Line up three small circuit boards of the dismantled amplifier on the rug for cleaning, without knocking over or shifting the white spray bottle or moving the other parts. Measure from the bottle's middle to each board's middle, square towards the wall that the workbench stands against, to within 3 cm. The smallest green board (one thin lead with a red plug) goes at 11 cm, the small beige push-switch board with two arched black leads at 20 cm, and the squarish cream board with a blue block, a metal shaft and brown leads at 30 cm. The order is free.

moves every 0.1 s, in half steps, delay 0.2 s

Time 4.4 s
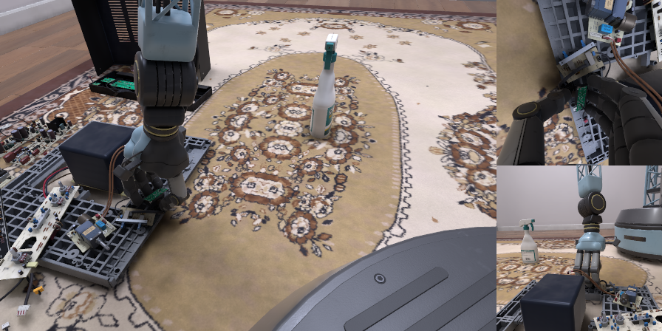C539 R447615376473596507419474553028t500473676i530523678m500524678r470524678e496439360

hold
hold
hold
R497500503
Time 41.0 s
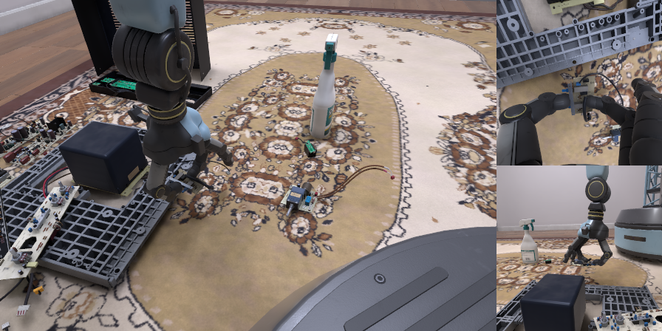C539 R467605375499599515562489578022t500474657i530600674m500519660r470600673e483423355

R580502536497538497500
R579502534496538498500
R575504533496538498500
R573506534497538497500
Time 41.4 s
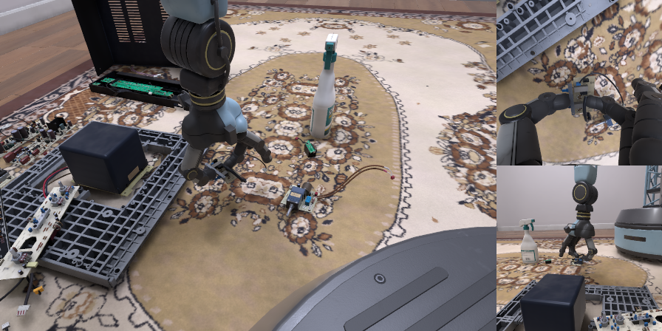C539 R484605383504599512581490558022t500474657i530600674m500519660r470600673e487423357

R576508534497538497500
R580510536497538497500
R581512537497538497500
R581516537496538496500
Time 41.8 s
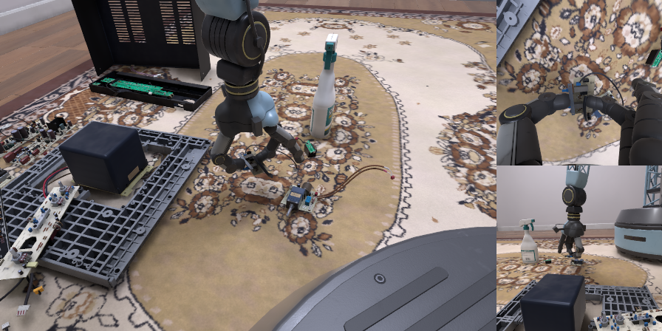C539 R500606390507599507594491534022t500474657i530600674m500519660r470600673e479428352

R583518536496538496500
R575522533497536497500
R566524529499534499500
R554534524499526499500
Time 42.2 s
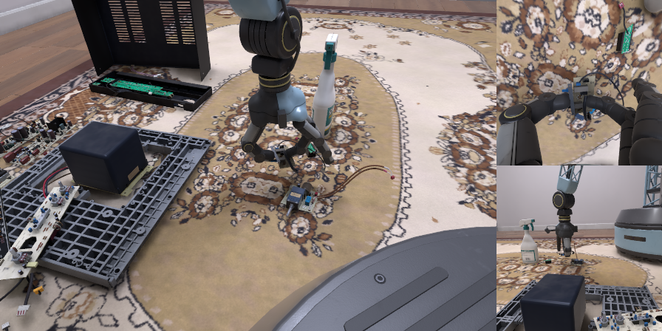C539 R517608397510599502599490507022t500474657i530600674m500519660r470600673e478438351

R541550519499514499500
R530560513
R519554510
R508542506e514532498
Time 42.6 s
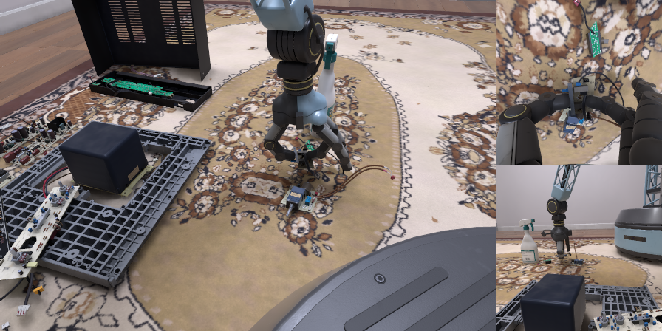C539 R528615402511599498599489489022t500474657i530600674m500519660r470600673e484450353

R503532503e503524495
R500524500
hold
hold
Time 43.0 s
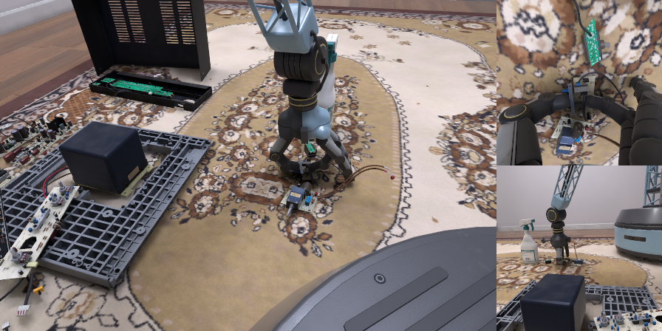C539 R531623404511599498599488489022t500474657i530600674m500519660r470600673e488460352

hold
R500504500
hold
hold
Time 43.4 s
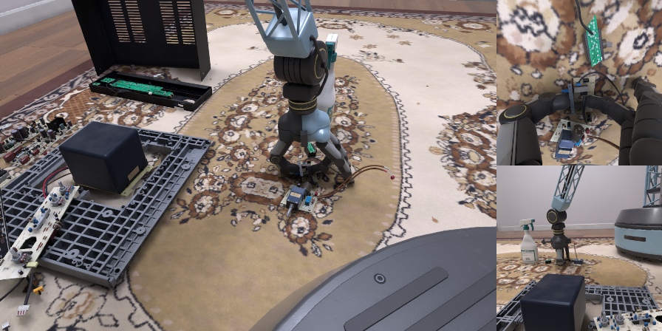C539 R531625404511599498599488489022t500474657i530600674m500519660r470600673e488461352

Rt500502500i500504498m500497499r500504498
Rt500498500i500506497m500503499r500513493
Rt500495501i500522485m500508500r500521486
Rt500495501i500520486m500509500r500519487
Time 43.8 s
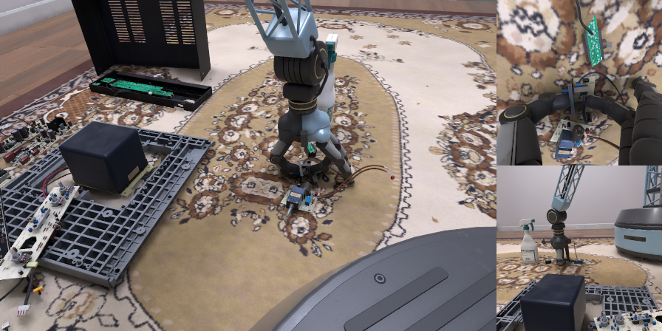C539 R531625404511599498599488489022t500474657i530601674m500519660r470601673e488461352

Rt500495502i500517487m500508501r500513490
Rt500495501m500503500
hold
Rt500496502m500499500r500501499
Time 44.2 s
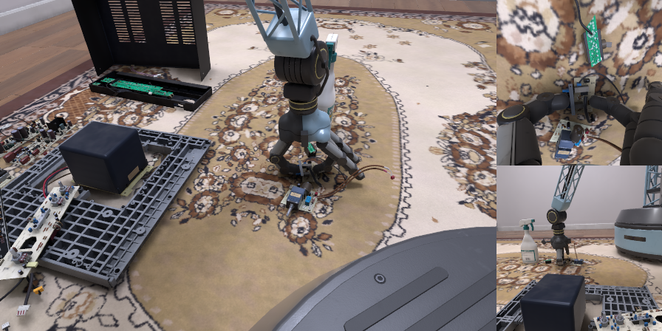C539 R531625404511599498599489489033t500472657i530622660m500528660r470623659e488461352

Rt500492502m500503500r500502498
R499502499t500492502
R499502499t500492502
R497500500t500493502
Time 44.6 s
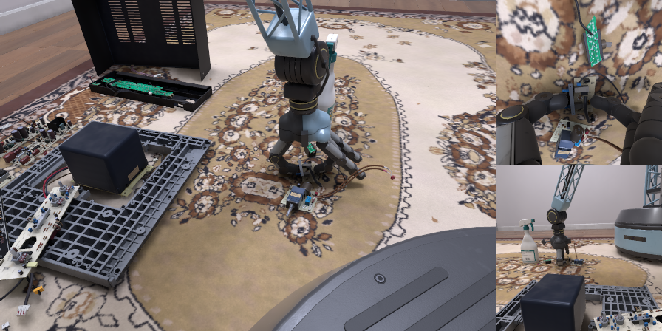C539 R531625404511599498599489489038t500468657i530624658m500530660r470623659e488461352

R499490501t500495502
R500476500
R500458500t500502500
R499444499t500504499
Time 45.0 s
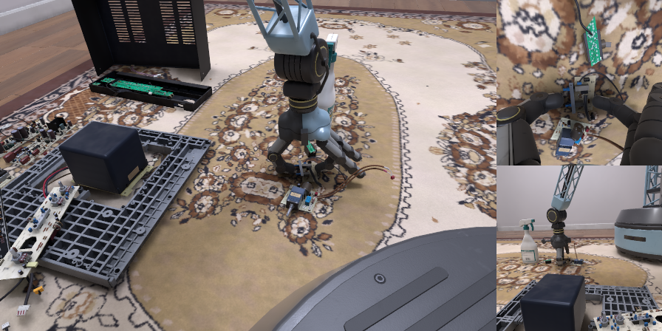C539 R531623404511599498599489489047t500462659i530624658m500532660r470623659e488459353

R499426501t500505499
R500414500t500500499m500503500e480410504
R492408497t500496504m500506505e469410495
R481412490t500492510m500509510e461412486
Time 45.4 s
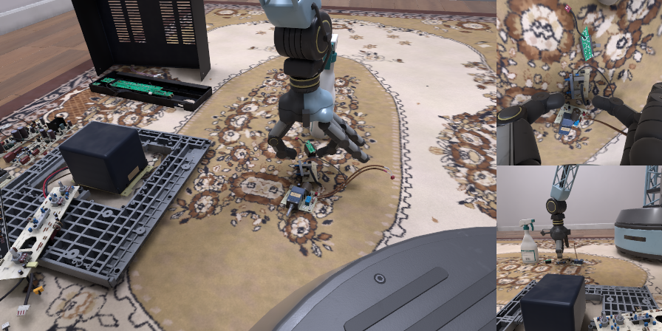C539 R531610404511599499599489489044t500465658i530624658m500532660r470623659e486447354

R468426485t500493511m500509512
R461444481
R463464482t500496505
R472478487t500498502
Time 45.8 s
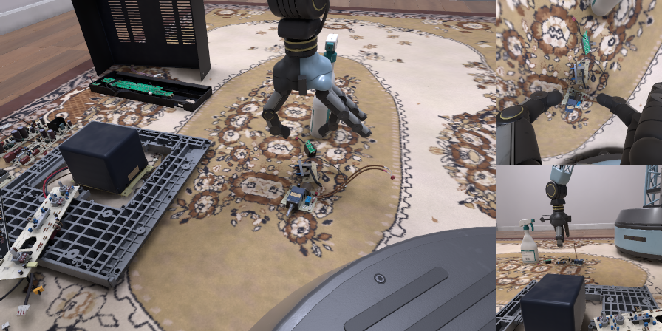C539 R526593401511599499599489489062t500457668i530624658m500542671r470623659e480430353

R486492494
Rt500502498
R500502500
Rt500501499
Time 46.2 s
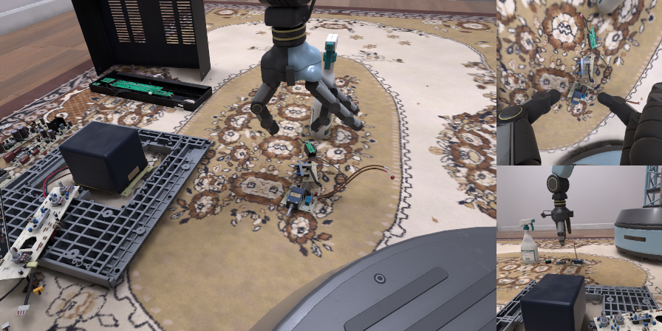C539 R522588399511599499599489489066t500454672i530624658m500543673r470623659e475424350

hold
hold
hold
Rt500499500
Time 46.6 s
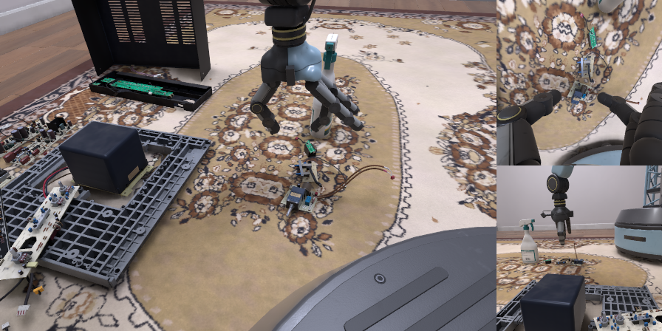C539 R522588399511599498599489489064t500456670i530624658m500543673r470623659e475424350

hold
hold
hold
hold
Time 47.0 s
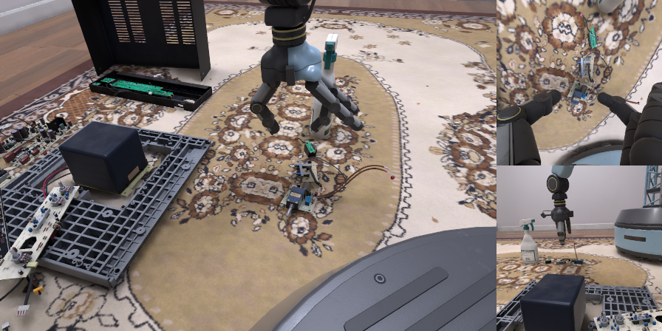C539 R522588399511599498599489489065t500455670i530624658m500543673r470623659e475424350

done
